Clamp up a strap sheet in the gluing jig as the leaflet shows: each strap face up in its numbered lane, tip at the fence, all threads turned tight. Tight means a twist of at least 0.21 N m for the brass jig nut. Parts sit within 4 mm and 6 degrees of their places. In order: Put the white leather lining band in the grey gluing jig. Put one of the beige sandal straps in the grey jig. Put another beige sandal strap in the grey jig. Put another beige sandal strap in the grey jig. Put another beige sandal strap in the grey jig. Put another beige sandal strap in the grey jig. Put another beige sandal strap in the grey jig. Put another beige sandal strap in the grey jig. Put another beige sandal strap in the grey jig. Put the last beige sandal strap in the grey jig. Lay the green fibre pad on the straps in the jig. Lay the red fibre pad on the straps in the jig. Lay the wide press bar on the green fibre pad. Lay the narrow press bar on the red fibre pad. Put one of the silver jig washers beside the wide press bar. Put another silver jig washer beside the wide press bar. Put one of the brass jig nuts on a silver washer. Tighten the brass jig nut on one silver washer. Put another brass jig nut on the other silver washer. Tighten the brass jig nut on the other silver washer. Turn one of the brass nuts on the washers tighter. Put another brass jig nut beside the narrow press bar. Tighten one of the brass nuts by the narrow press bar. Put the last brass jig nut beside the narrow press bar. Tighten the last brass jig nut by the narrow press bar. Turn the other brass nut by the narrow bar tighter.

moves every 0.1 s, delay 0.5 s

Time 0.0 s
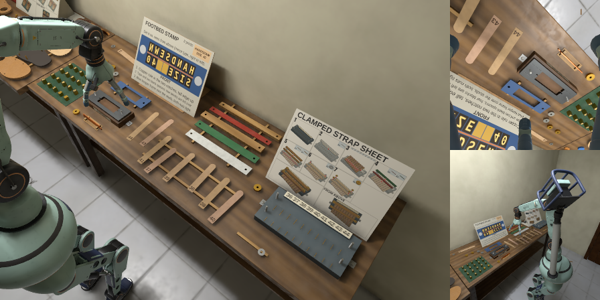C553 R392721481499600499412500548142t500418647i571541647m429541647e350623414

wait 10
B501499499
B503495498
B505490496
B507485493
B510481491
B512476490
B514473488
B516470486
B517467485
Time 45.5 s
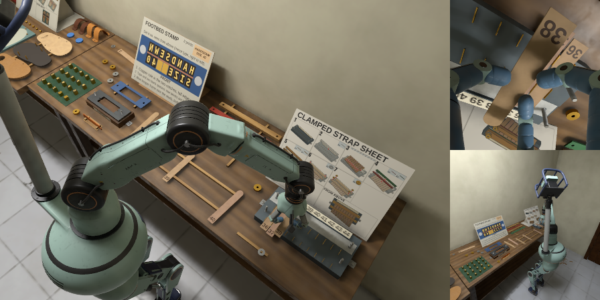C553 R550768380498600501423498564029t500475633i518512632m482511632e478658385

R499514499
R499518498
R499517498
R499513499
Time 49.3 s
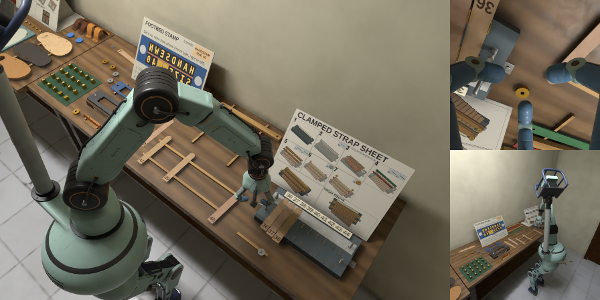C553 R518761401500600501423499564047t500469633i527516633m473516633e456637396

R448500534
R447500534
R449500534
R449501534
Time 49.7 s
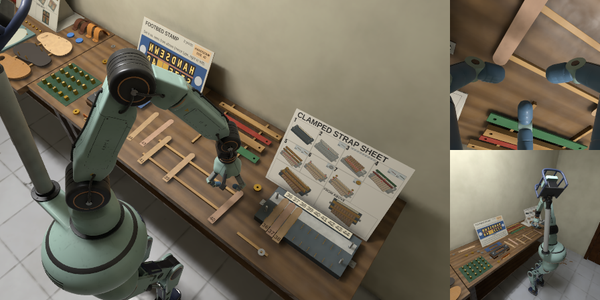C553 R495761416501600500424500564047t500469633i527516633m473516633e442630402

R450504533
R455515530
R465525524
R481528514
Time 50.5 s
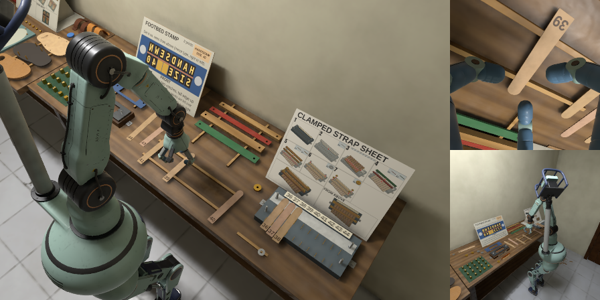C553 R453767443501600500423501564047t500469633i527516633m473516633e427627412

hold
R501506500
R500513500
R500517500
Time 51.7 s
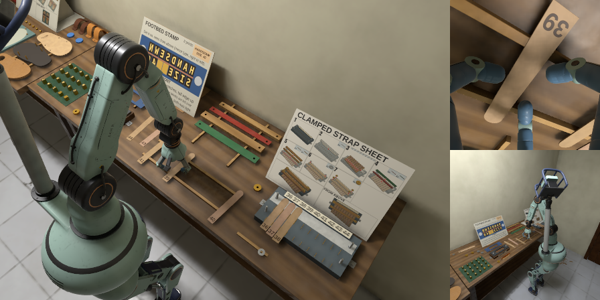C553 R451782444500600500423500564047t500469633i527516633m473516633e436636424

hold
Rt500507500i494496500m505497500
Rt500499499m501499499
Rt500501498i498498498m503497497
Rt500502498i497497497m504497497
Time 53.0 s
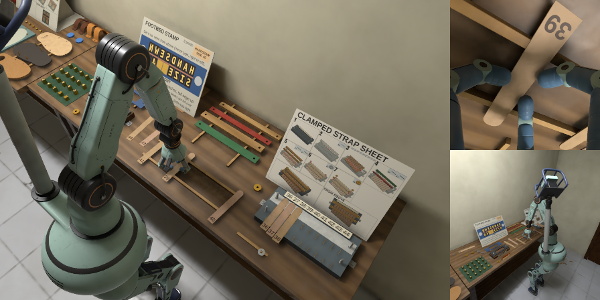C553 R451782444500600500423500564030t500475633i519512632m481512632e436636424

R501478499
R508468494
R518462488
R532472479
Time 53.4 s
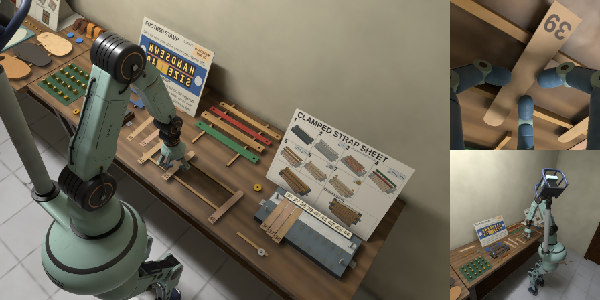C553 R451778444500600500423500564030t500475633i519512631m481512632e433633420

R544486471
R551495467
R552499466
R552501465
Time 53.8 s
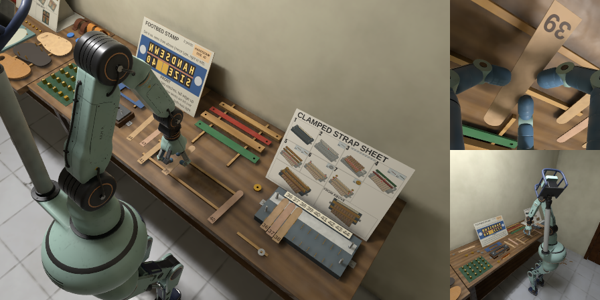C553 R455765441500600501423500564030t500475633i519512631m481512632e426626409

R552501465
R552501465
R552501466
R552501466
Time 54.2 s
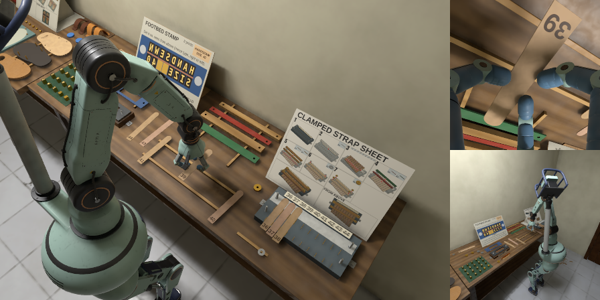C553 R475761428499600501423498564030t500475633i519512631m481512632e432626404

R551501466
R551501465
R552501465
R552501466
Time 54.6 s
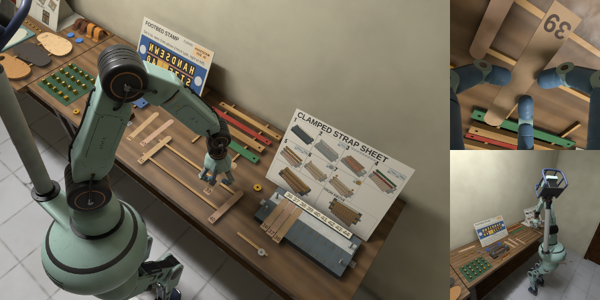C553 R498761413499600502423498564030t500475633i519512631m481512632e444631400

R551501467499500500500
R551500466
R550501466
R548505468500500499500
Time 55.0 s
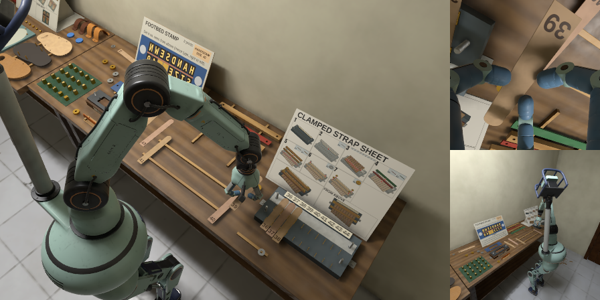C553 R520761398499600501423498564030t500475633i519512631m481512632e458638395

R543511472
R527516482
R511519493
R502512499
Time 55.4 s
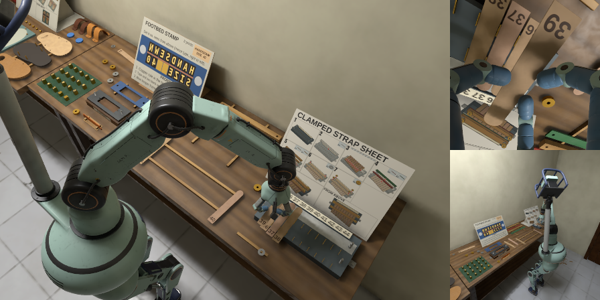C553 R542761383498600501423498564030t500475633i519512631m482512632e471650387

R500504501
hold
hold
R499507499
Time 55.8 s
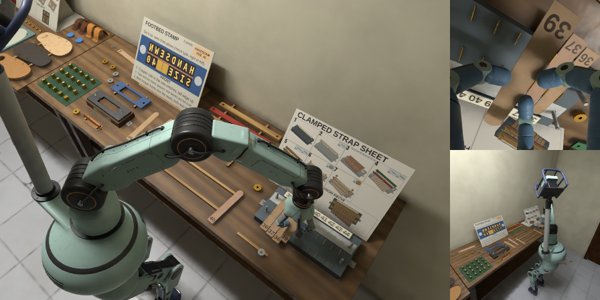C553 R555767375498600501423498564030t500475633i519512631m482512632e480661382

R499515499
R499518499
R499517499499500500500
R500513499
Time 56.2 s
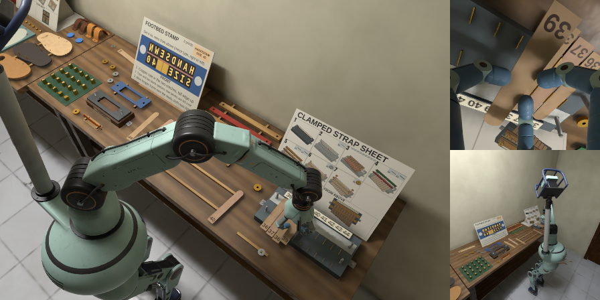C553 R555768375499600501423498564030t500475633i519512631m482512632e481662382

R500509500
R501504502
R502501503
R503500503
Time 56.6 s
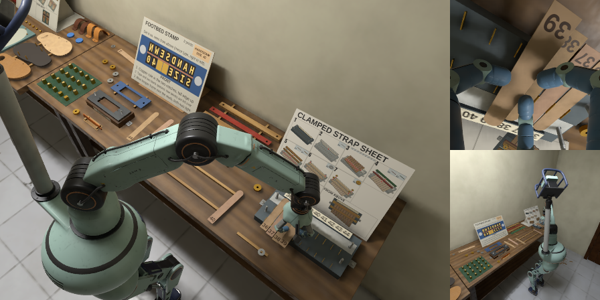C553 R555775374499600501423499564030t500475633i519512631m482512632e482665382

R503500503
hold
hold
hold
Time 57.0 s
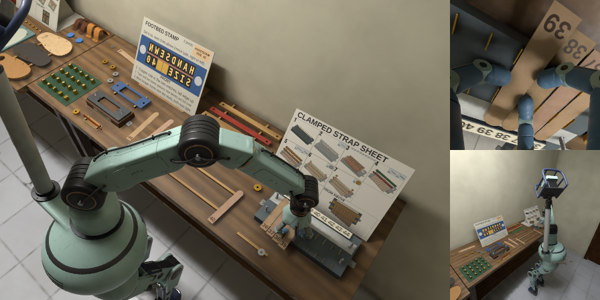C553 R555778375499600500423499564030t500475633i518512631m482512632e483666383

Ri499499500m499498500
Rt500499499i503501501m495501501
Rt500494500i507503501m491503501
Rt500493501i509504501m489504501
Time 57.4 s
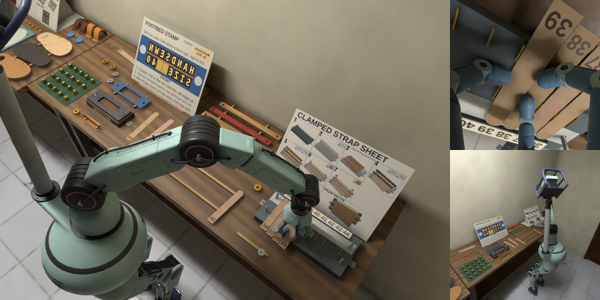C553 R555778376499600500423499564028t500475633i518512631m484512631e484667383

Rt500494500i508504501
Ri506504502
Ri503502501
Ri501500500
Ri500499500
hold
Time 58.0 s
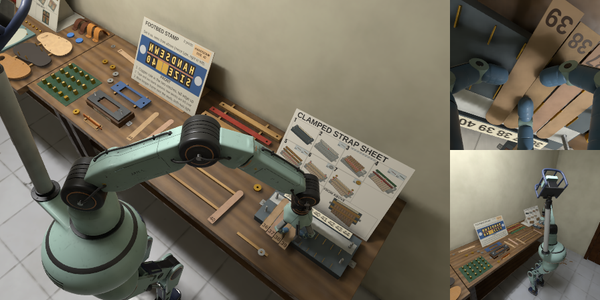C553 R556777376499600500423499564042t500470633i524514632m475515632e484667383

Ri499500500
R500496500
R500488500
R498478500
R496468501
R484467507
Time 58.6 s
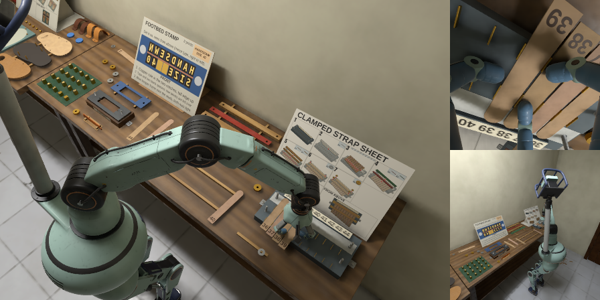C553 R556778376499600500423499564048t500468632i528516633m473516632e484667383

R464475515500501500500
R450485522500502500500
R444494525500502500500
R444500525500502501500
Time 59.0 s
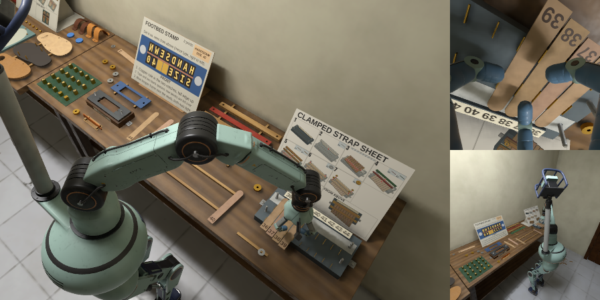C553 R555768376499600500423499564047t500468632i527516633m473516632e480662383

R443501524500502501500
R443501524500502501500
R443501525500502501500
R448509523501502500500
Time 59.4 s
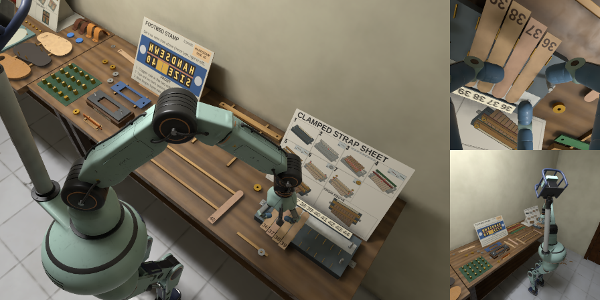C553 R536761384500600500425500566047t500468632i527516633m473516632e467645389

R456522519501502500500
R471528513
R488526506
R497519501500500501500
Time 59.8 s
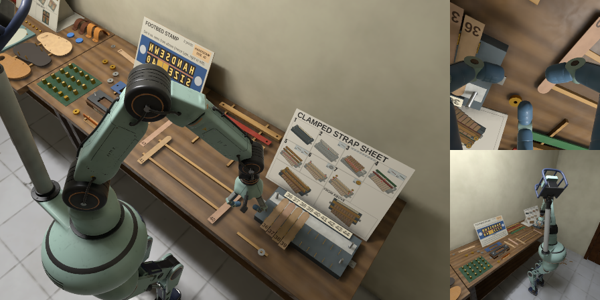C553 R511761395500600500427501568047t500468632i527516633m473516632e452634394

hold
R500501500
hold
hold
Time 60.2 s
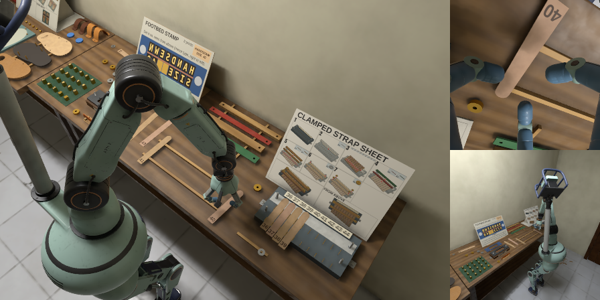C553 R497771401501600500428501569047t500468632i527516633m473516632e451634398

R501507500
R501514500
R500517500
R500517500
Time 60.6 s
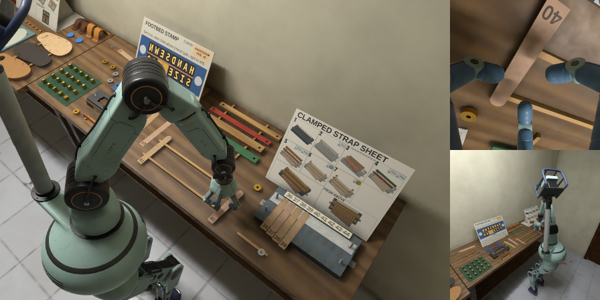C553 R497774401500600500428500569047t500468632i527516633m473516632e453635398

R500513500
R500508501
hold
R500501500
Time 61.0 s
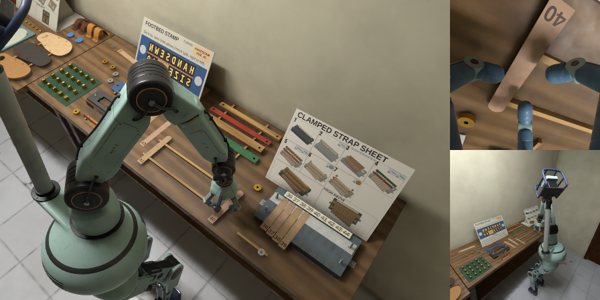C553 R497778401500600500428500569047t500468632i527516633m473516632e457638399

hold
hold
Rt500505500i495497500m505497500
Rt500511500i491494500m510494500
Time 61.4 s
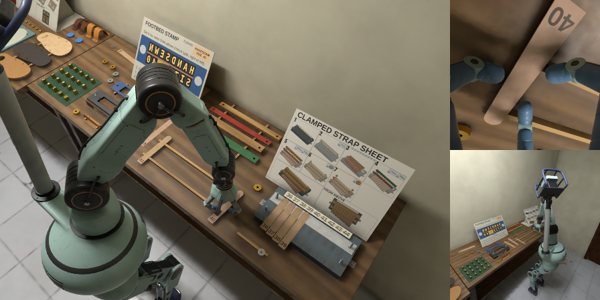C553 R497782401500600500428500569047t500468632i527516632m473516632e460641400

hold
Rt500505500i496497500m504498500
Rt500500499i500499499m500499499
Rt500501498i497498498m503498498
hold
Rt500503498m503498498
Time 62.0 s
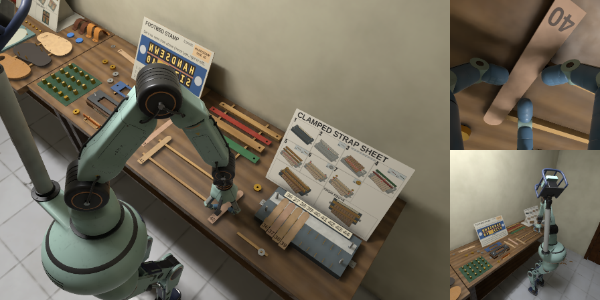C553 R497782401500600500428500569032t500475633i521512633m480512633e460641400

Rt500503499i497498499
Rm502498499
hold
R500499500
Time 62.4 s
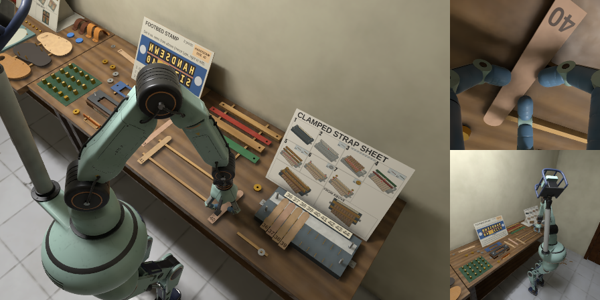C553 R497783401500600500428500569031t500475632i520512632m481512632e460641400

R500496500
R500492500
R500489500
R500488500
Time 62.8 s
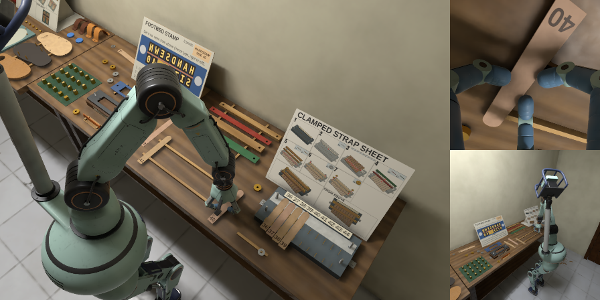C553 R497782401500600500428500569030t500475633i519512632m482512632e460641400

R500484500
R501478499
R508468496
R517462491500499500500
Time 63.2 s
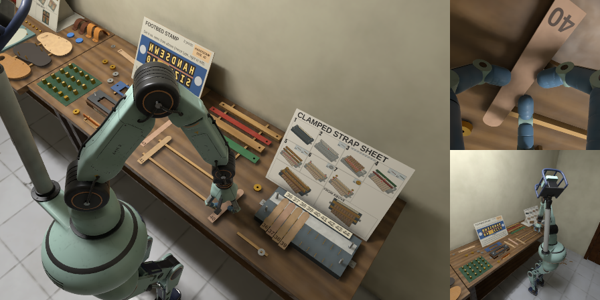C553 R497779401500600500428500569030t500475633i519512632m482511632e457639399

R533471483
R548486477500498501500
R555496474
R555499473500498500500
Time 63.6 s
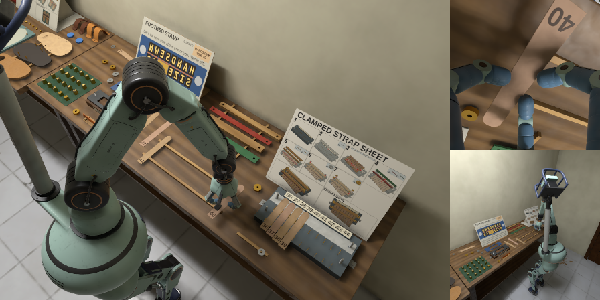C553 R499769400500600500428500569030t500475633i519512632m482511632e451634397

R554500474500498500500
R554500474500498500500
R555500474
R554501474500499499500
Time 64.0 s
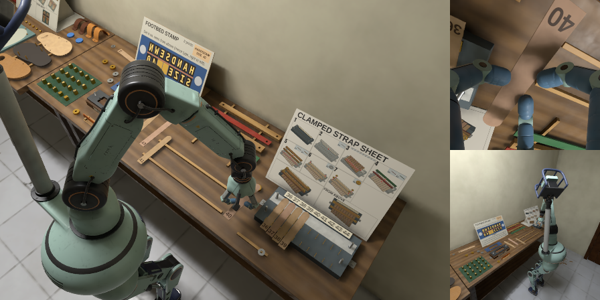C553 R517761391499600501426499568029t500475633i519512632m482511632e456636392

R551505475500498499500
R545510478
R529516486
R512519495
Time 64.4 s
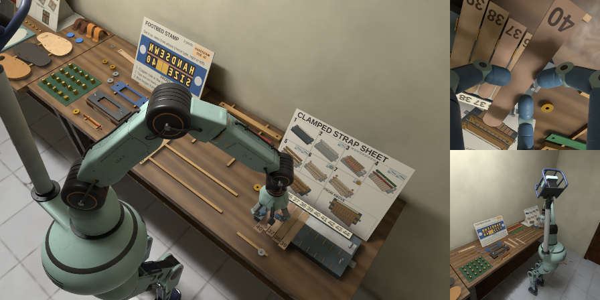C553 R541761380498600501424498566029t500475633i518512632m482511632e471649386

R503512499500500499500
hold
hold
R499508500
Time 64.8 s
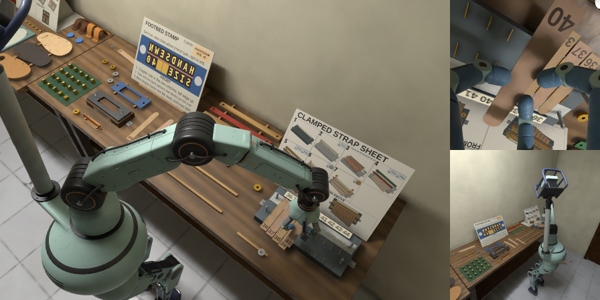C553 R560765371498600501423498564029t500475633i518512632m482511632e482665380

R498515499499500500500
R498518498
R499517499499500501500
R499513499
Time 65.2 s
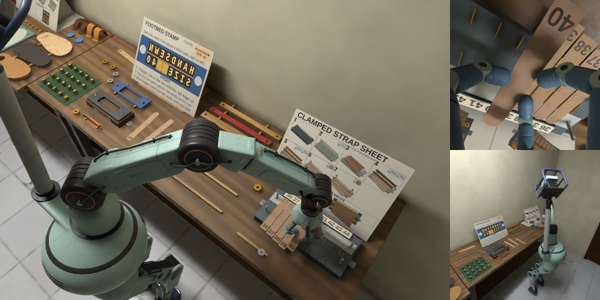C553 R561768370499600501423498564029t500475633i518512632m482511632e484667379

R500509500
R501504502
R503501504
R503500504
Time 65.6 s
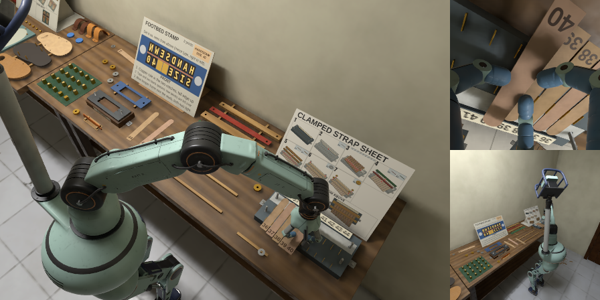C553 R560775370498600500423498564029t500475633i518512632m482511632e485670379

R502500502
R501500501
hold
hold
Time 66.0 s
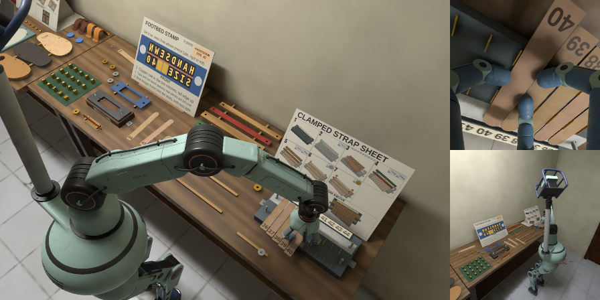C553 R560777370498600500423498564029t500475633i518512632m482511632e486672380

Rm500499499
Rt500499499i503501500m496501500
Rt500495500i507503501m491503501
Rt500493500i509504501m490504501
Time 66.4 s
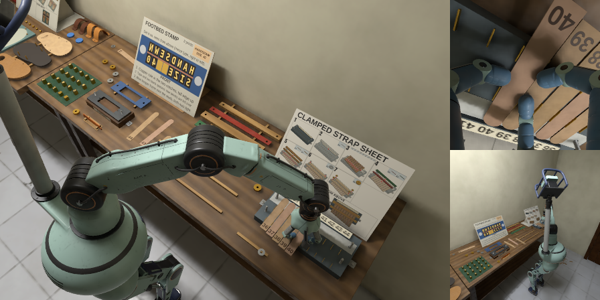C553 R561777371498600500423498564029t500475633i518512632m483511632e486673380

Rm492504501
Ri505503500m494503501
Ri502501500m498501501
hold
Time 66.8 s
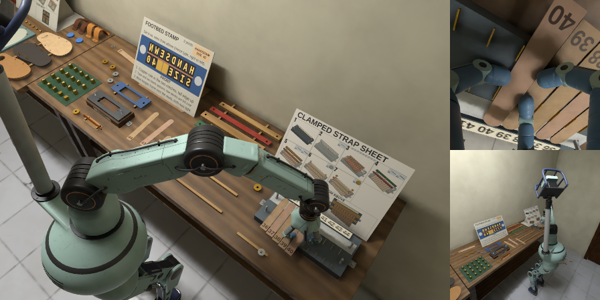C553 R561777371498600500423498564033t500474632i520512632m480512632e486673380

Rm501500500
hold
hold
R500493500
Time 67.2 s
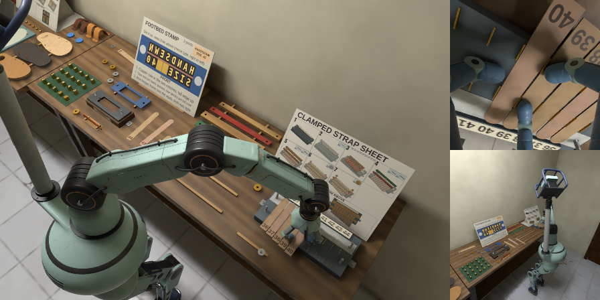C553 R561777371498600500423498564048t500468633i528516632m472516633e486673380

R500484500
R499473501
R494467504
R479471515
R463479526
R455488532
R452496535
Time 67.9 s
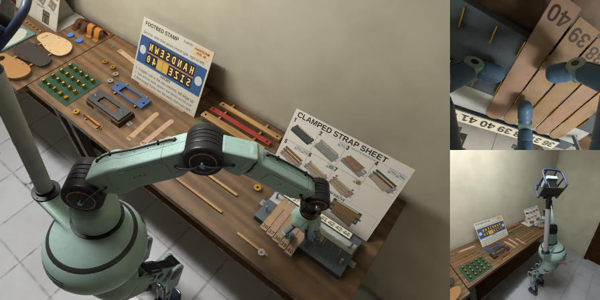C553 R561773371498600500423498564048t500468633i528516632m473516633e485669380

R451500535
R451500535
R451500535501500500500
R451500535
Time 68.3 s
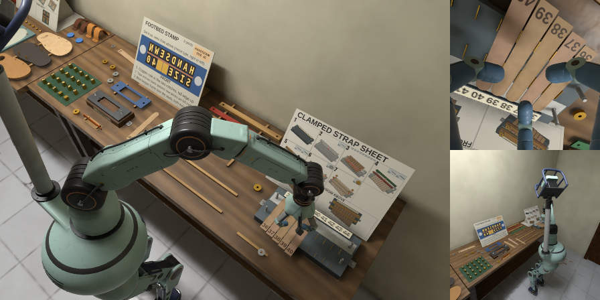C553 R550762379498600500423499564048t500468633i528516632m473516633e474653386

R452501534
R451501535
R451500535
R451500534
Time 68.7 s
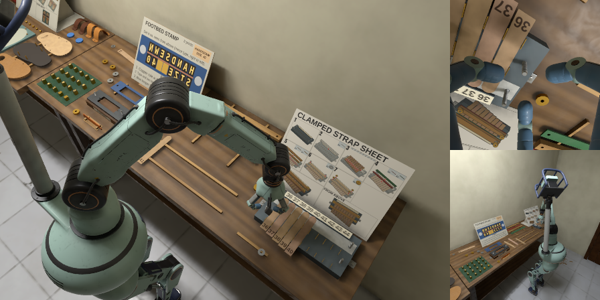C553 R528761394499600500423499564048t500468633i528516632m473516633e461640394

R451500535
R452500535
R451500535
R451500535501500500500
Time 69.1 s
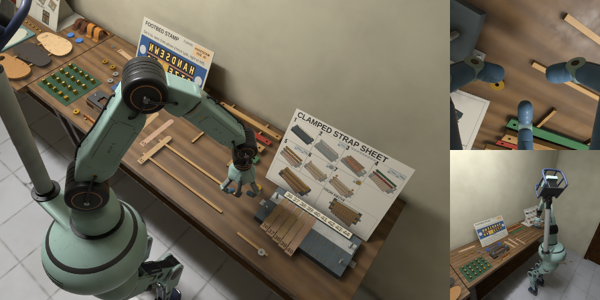C553 R507761409499600500423500564048t500468633i528516632m473516633e448633401

R451500535
R451500536
R452500536
R451500536
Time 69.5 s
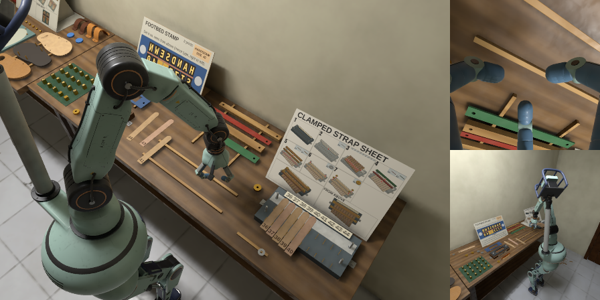C553 R485761425499600499423500564048t500468633i528516632m473516633e436628405

R451501535
R451501536
R451501536
R452504535
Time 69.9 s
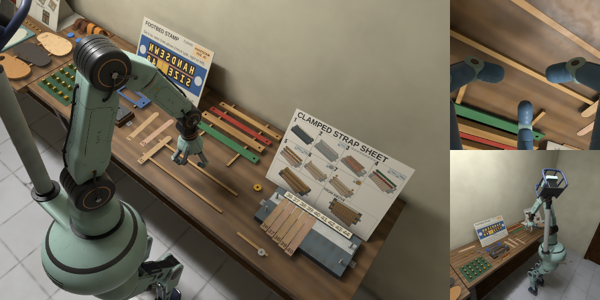C553 R463761440501600499423501564048t500468633i528516632m473516633e426625408

R459515530
R469526524
R482528514
R494523506
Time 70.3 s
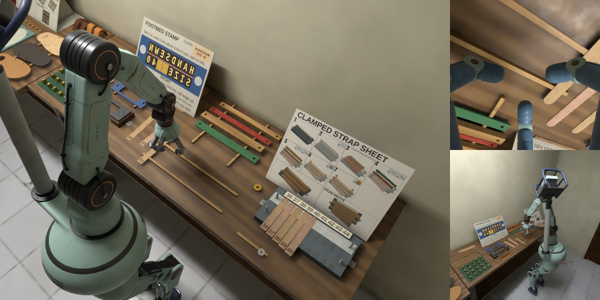C553 R442761455501600499423501564048t500468633i528516632m473516633e420625413

R500513501
hold
hold
hold
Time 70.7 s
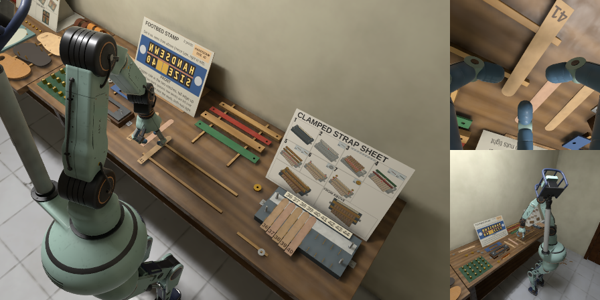C553 R426769466501600499423501564048t500468633i528516632m473516633e418631425

R501507501
R501514501
R501517500
R501517500
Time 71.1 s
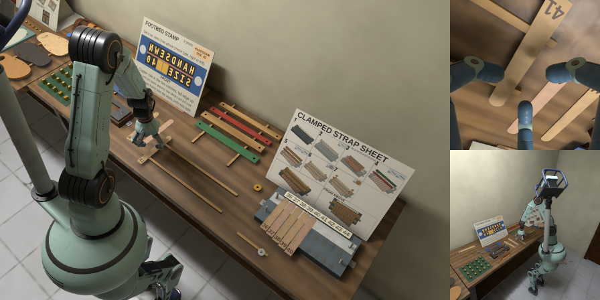C553 R425773466500600500423500564048t500468633i528516632m473516633e419633428

R500513499
R500508500
R500504500
hold
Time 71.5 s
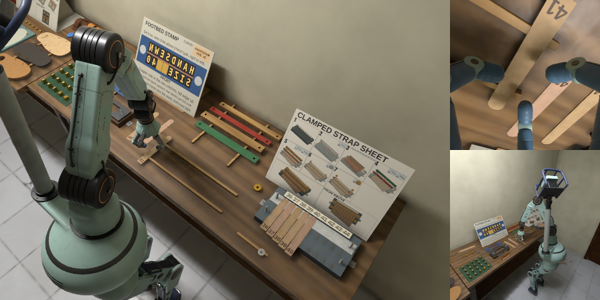C553 R426777467500600500423500564048t500468633i528516632m473516633e421636432

R500500500
hold
Rt500505500i495497500m505497500
Rt500511500i490494500m510494500
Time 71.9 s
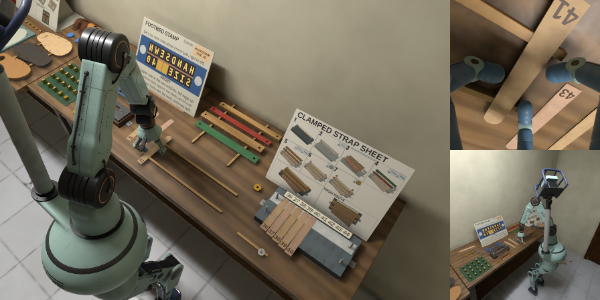C553 R426782467500600500423500564048t500468633i528516632m473516633e422638436

hold
Rt500506500i496498500m505497500
Rt500500499i499499499m501499499
Rt500502498i497498497m503497497
hold
Rt500503499i496497498m504497498
